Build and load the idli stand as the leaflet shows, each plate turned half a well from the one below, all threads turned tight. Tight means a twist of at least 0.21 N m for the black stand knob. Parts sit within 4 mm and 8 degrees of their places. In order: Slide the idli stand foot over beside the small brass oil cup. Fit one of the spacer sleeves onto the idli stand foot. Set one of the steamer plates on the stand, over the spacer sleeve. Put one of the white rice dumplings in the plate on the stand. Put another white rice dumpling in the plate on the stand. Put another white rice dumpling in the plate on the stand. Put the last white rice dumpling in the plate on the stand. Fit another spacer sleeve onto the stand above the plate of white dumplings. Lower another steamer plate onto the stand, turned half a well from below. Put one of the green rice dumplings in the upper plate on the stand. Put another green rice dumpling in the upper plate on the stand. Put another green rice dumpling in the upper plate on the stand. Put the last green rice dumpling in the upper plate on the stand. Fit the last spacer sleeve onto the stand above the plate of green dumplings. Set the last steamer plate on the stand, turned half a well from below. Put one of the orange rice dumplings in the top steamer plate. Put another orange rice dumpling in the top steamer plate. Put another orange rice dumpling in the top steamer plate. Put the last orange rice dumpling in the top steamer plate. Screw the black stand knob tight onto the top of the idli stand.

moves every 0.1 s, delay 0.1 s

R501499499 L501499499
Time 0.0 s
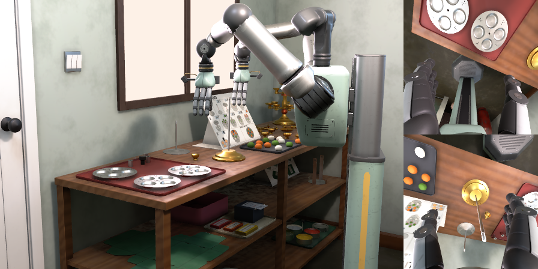C510 R550567845500600500476500403126t500425645i523574647m500574647r477574647e624483831 L506566741500600500523500597126t500576645i523426647m500426647r477426647e533483670

R501497499 L501497499
R501491499e498492500 L501491498e499493501
R501482498e498483500 L501483498e499484501
R501475498e498478500 L501476498e500478502
R501472498e498477498 L501473498e502477503
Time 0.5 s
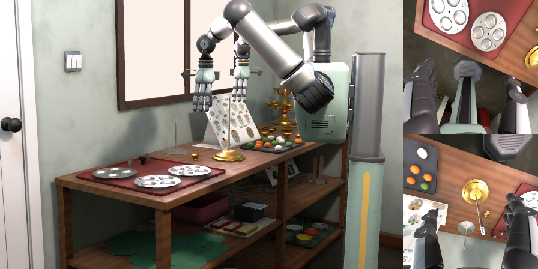C510 R550562845500600500476500403126t500425645i523574647m500574647r477574647e624479831 L506561741500600500523500597126t500576645i523426647m500426647r477426647e533480670

R501474499e497477498 L501475499e501478502
R501478499e497479500 L501479499e500480502
R501479499e497479500 L501478499e500480502
R501479499e498480500 L501478499e500480502
R501480498e498481501 L501480499e499481502
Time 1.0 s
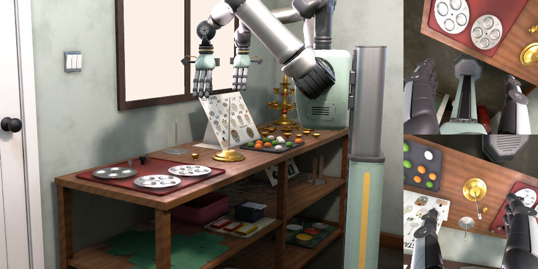C510 R550550845500600500476500403126t500425645i523574647m500574647r477574647e624467830 L506548741500600499523501597126t500576645i523426647m500426647r477426647e534468670

R501480498e498481502 L501481498e499481502
R501484499e497482503 L501485498e497483501
R501492499e497489503 L501492498e496490501
L501498499
hold
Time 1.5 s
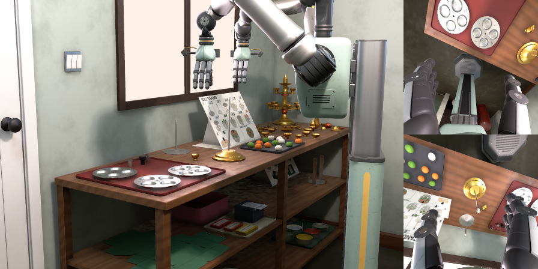C510 R550543845500600500476500403126t500425645i523574647m500574647r477574647e624458831 L506541741500600500523501597126t500576645i523426647m500426647r477426647e533458670

hold
hold
R501498498
Li500497499r500497499
Li500488494r500488494
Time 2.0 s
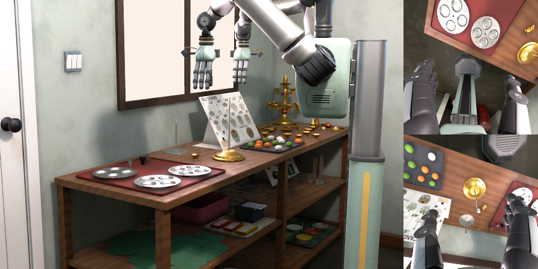C510 R550542845500600500476500403126t500425645i523574647m500574647r477574647e624458831 L506541741500600500523501597126t500576645i523426647m500426647r477426647e533458670

Li500482490r500482490
Li500481489r500481489
Li500486491r500486491
Li500490492r500490492
Li500492494r500492494
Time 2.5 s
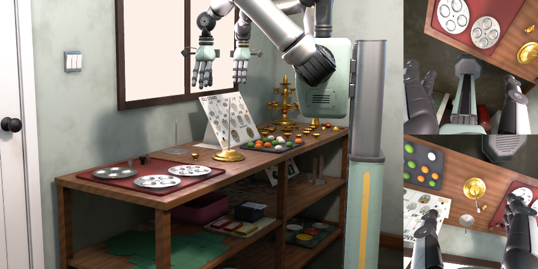C510 R550543845500600500476500403126t500425645i523574647m500574647r477574647e624458831 L506541742500600500523501597126t500576645i523404635m500426647r477404635e533458670

hold
L500500499t500499500m500501500
L491505501501501503500t500495500m500505500
L480512504502502507500
L468520507503504510500t500495500m500505500
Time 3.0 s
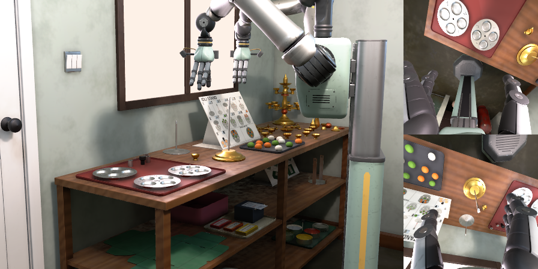C510 R550542845500600500476500403126t500425645i523574647m500574647r477574647e624458831 L502544743495600501525500597124t500572645i523398630m500430647r477398630e531460671

L459526509504505513500t500496500m500504500
L454530511505506514500t500496500m500505500
L454530511505506515500m500504500
L454530511506505515500t500497500m500504500
L454529511506505515500t500497500m500504500
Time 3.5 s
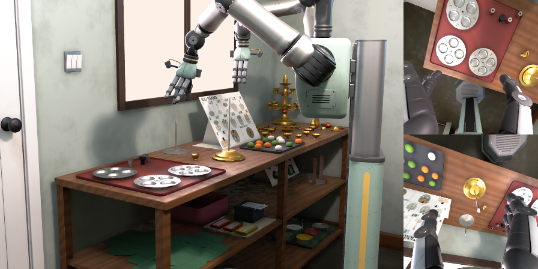C510 R550543845500600500476500403126t500425645i523574647m500574647r477574647e624458831 L480558748474596509533501594113t500567645i523398630m500437647r477398630e526466674

L453530511506506515500t500497500m500504500
L452530511507506515500t500497500m500504500
L453530510507505515500t500497500m500504500
L453529510507505515500t500497500m500504500e482536501
L453529511508506515500t500497500m500504500e478547495
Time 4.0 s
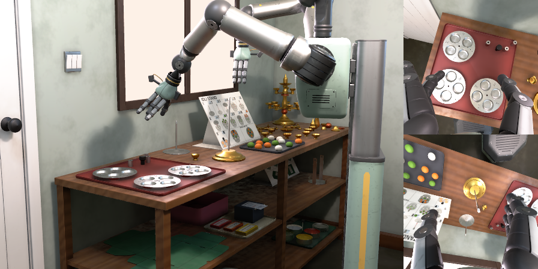C510 R550543845500600500476500403126t500425645i523574647m500574647r477574647e624458831 L454575755452585522543501590103t500563646i523398630m500442647r477398630e518480676

L455529510508506514500t500497500m500504500e478554491
L463524507507504511500t500497499m500504500e484546494
L472517504505503508500t500497499m500504500
L484508503503502506500t500496500m500504500
Lt500496500m500504500
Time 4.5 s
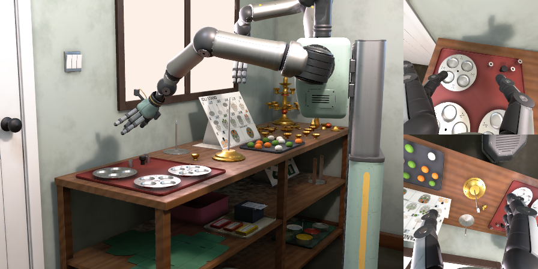C510 R550542845500600500476500403126t500425645i523574647m500574647r477574647e625458831 L433587760439571535550500587093t500558645i523398630m500448647r477398630e509501674

Lt500496500m500505500
Lt500496500m500505500
Lt500496500m500505500
Lt500496500m500505500
Lt500496500m500505500
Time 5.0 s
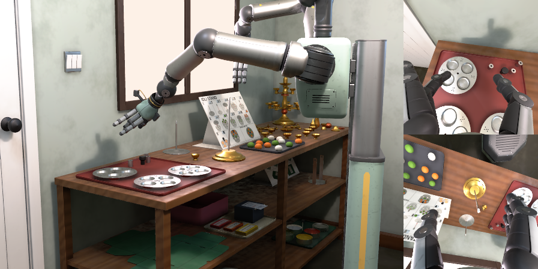C510 R550542845500600500476500403126t500425645i523574647m500574647r477574647e625458831 L433587761438570535550501586080t500553645i523398630m500455647r477398630e509503674

L502499498t500496500m500505500
Lt500496500m500505500
Lt500496500m500505500
Lt500496500m500505500
Lt500496500m500505500
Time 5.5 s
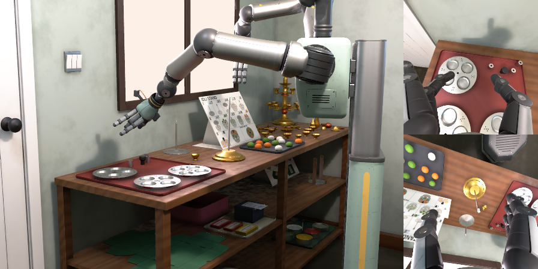C510 R550542845500600500476500403126t500425645i523574647m500574647r477574647e625458831 L433587760438570536550501586069t500548645i523398630m500462647r477398630e509503674

Lt500496500m500505500
Lt500496500m500505500 B500499499
Lt500496500m500505500 B502492493
Lt500495500m500505500 B505481483
L501499502500500500500t500495500m500505500 B508468473
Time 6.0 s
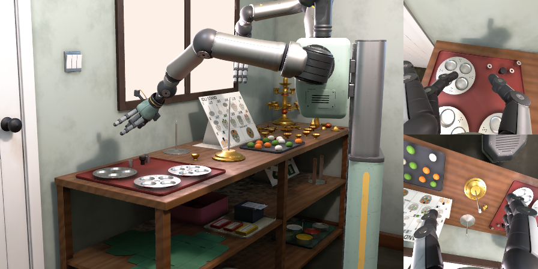C510 R552542847500600501475501403126t500425645i523574647m500574647r477574647e626458832 L434587764439570537551500586057t500543645i523398630m500469647r477398630e509503676

Lt500495500m500505500 B510458465
Lt500495500m500506500 B512449457
Lt500495500m500506500 B513443452
Lt500495500m500506500 B513441450
Lt500495500m500506500 B512442450
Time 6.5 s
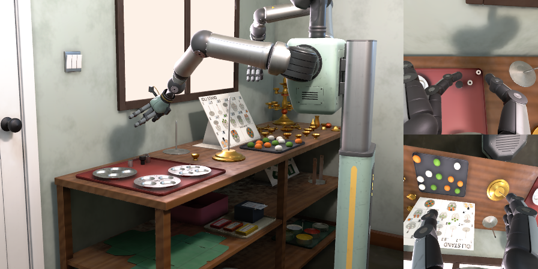C510 R574543884500600500461500408126t500425645i523574647m500574647r477574647e643458855 L446588820445570545564500577042t500536645i523398630m500477647r477398630e506503716

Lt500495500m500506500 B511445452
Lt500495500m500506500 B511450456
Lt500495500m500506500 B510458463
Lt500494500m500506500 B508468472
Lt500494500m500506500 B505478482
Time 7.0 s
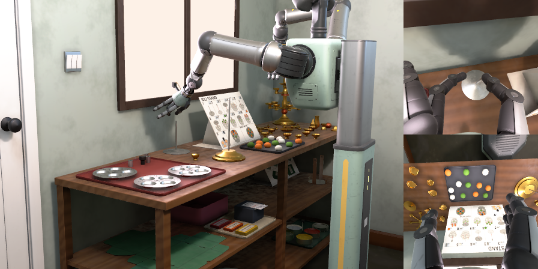C510 R606543917500600500446500416126t500425645i523574647m500574647r477574647e670458878 L468587875453570553575501566027t500530645i523398630m500485647r477398630e511502764

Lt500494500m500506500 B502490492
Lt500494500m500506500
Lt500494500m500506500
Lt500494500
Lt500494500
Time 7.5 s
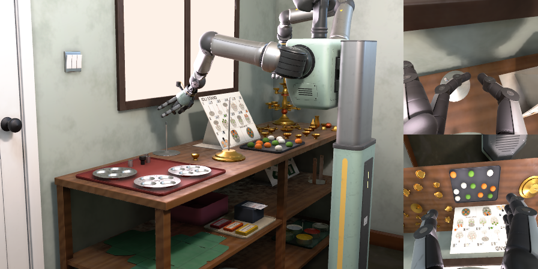C510 R610542920500600501444501417126t500425645i523574647m500574647r477574647e676457882 L471587880454570555577500564011t500522645i523398630m500494647r477398630e513502774

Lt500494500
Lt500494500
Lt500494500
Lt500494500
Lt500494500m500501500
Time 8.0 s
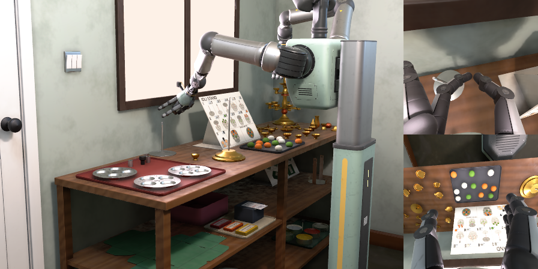C510 R610543921500600500444500417126t500425645i523574647m500574647r477574647e676458883 L472587882454570555577500564001t500514645i523398630m500495647r477398630e513503774

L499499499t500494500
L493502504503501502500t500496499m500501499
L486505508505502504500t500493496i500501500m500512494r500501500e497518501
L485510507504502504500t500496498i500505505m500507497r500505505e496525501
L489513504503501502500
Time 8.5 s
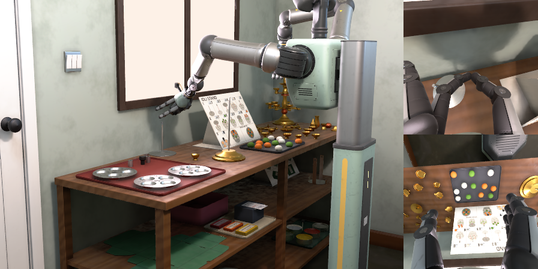C510 R610543921500600500444500417126t500425645i523574647m500574647r477574647e676458883 L468589884453566558578500563000t500509645i523400631m500496647r477400631e513506774

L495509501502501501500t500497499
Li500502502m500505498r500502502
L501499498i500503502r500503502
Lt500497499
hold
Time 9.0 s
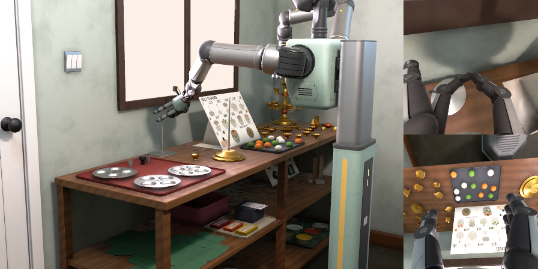C510 R610542921500600500444500417126t500425645i523574647m500574647r477574647e676458882 L466592885453564560579500562000t500509645i523405636m500495647r477405636e512511774

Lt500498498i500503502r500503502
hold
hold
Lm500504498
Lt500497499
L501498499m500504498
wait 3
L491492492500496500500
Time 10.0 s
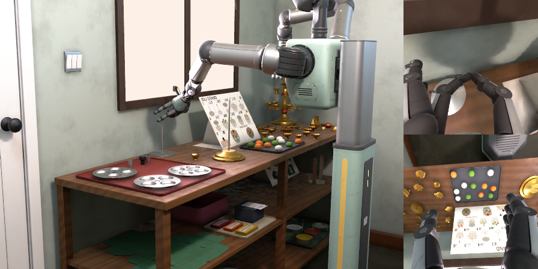C510 R610542921500600500444500417126t500425645i523574647m500574647r477574647e676458883 L466592885453564560579500562000t500510644i523409638m500496647r477409638e512511774

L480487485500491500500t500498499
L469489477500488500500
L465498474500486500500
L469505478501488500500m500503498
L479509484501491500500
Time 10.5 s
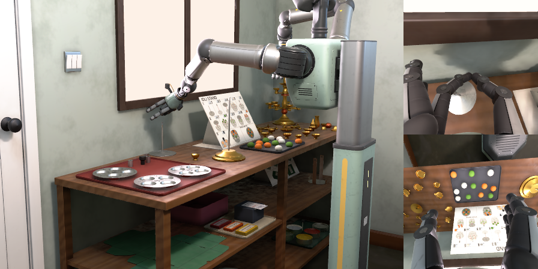C510 R610542921500600500444500417126t500425645i523574647m500574647r477574647e676458883 L453589877443564552567500574000t500510645i523409638m500496646r477409638e511510772

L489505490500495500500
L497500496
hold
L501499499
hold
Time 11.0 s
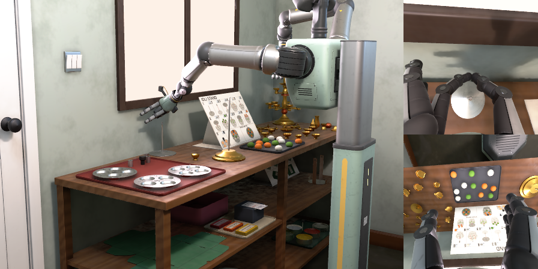C510 R610543921500600500444500417126t500425645i523574647m500574647r477574647e676458883 L447591873440564547561500579000t500510644i523409638m500496646r477409638e510513772

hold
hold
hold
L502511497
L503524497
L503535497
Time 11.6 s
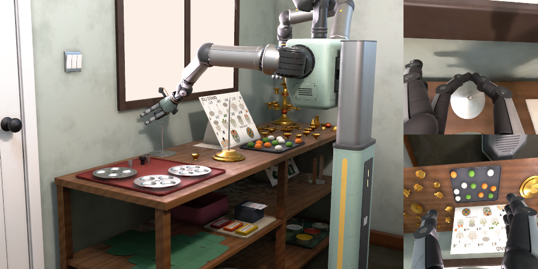C510 R610542921500600500444500417126t500425645i523574647m500574647r477574647e676458883 L448595873440564547561500579000t500510644i523409638m500496646r477409638e510514773

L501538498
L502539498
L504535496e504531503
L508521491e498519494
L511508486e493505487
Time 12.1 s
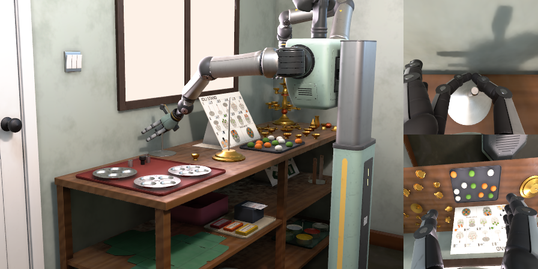C510 R610543921500600500444500417126t500425645i523574647m500574647r477574647e676458883 L449615872440565547561500579000t500510644i523409638m500496646r477409638e512528775

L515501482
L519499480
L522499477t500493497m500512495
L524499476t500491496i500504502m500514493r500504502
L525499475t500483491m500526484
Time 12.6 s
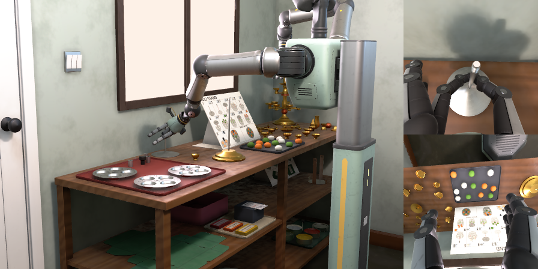C510 R610543921500600500444500417126t500425645i523574647m500574647r477574647e676458883 L459616862439564547561500579000t500508644i523409638m500500644r477409638e507525765

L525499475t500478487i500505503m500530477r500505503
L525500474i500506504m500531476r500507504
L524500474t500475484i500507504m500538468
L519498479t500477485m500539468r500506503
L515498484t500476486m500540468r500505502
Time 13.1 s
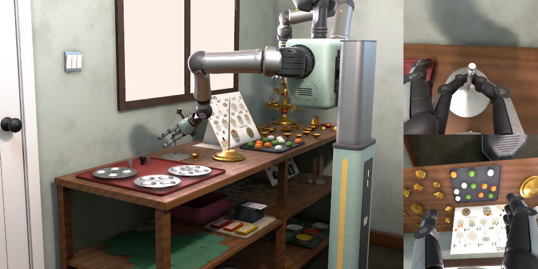C510 R610542921500600500444500417126t500425645i523574647m500574647r477574647e676458883 L472616849440564547561500579000t500505642i523418643m500497646r477418643e502522755

L504497494i500503501
L493493503i500503501m500541467
L489481507t500479488i500503501m500538471r500501501
L492469505t500478487m500539469
L496460502t500477485m500541466
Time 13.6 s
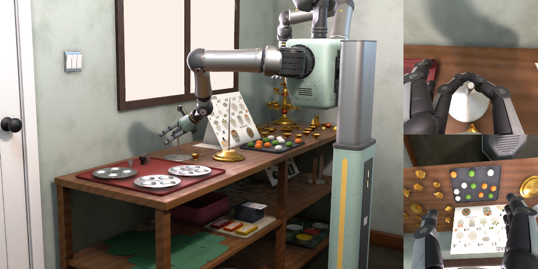C510 R610543921500600500444500417126t500425645i523574647m500574647r477574647e676458883 L471610849439564547561500579000t500505642i523422645m500496648r477422645e502519752

L500458499
L501464499
L500474499t500477486
L500487499t500480487i500503501m500538470r500503501
L500495499t500486491i500507503m500530478r500506502
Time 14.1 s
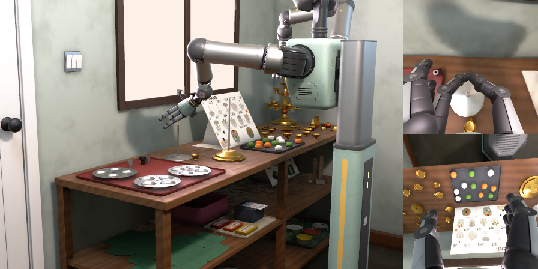C510 R610542921500600500444500417126t500425645i523574647m500574647r477574647e676458883 L470593849440564547561500579000t500505642i523423645m500496647r477422645e501509749

Lt500492495i500507503m500522486r500507503
Lt500498498i500507503m500512492r500507503
Lt500504501m500503498
Li500493497m500502499r500494497
Li500486494r500487494
